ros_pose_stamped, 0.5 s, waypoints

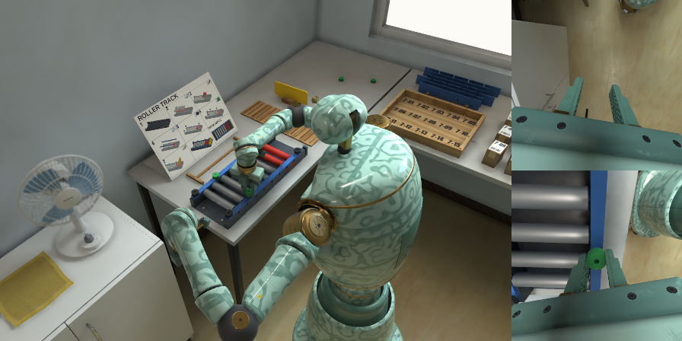R 448 25 882, 0 0 -100, -99 -15 0, 25. L 360 440 973, 1 -1 -100, -97 25 -1, 41. Base. Camera -208 875 1998, 43 -59 -69, -83 -55 -5
right_pose: {position: {x: 0.4475, y: 0.0253, z: 0.8822}, orientation: {x: -0.760, y: 0.650, z: -0.002, w: 0.001}}
right_gripper: {position: 0.0255}
left_pose: {position: {x: 0.3604, y: 0.4400, z: 0.9734}, orientation: {x: -0.611, y: 0.791, z: -0.004, w: 0.000}}
left_gripper: {position: 0.0413}
base: {forward: 0.0000, left: 0.0000, turn_left: 0.000}

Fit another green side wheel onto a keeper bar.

right_pose: {position: {x: 0.4474, y: 0.0254, z: 0.8688}, orientation: {x: -0.760, y: 0.650, z: -0.002, w: 0.002}}
right_gripper: {position: 0.0000}
left_pose: {position: {x: 0.3604, y: 0.4395, z: 0.9736}, orientation: {x: -0.611, y: 0.792, z: -0.004, w: 0.000}}
base: {forward: 0.0001, left: 0.0000, turn_left: 0.000}
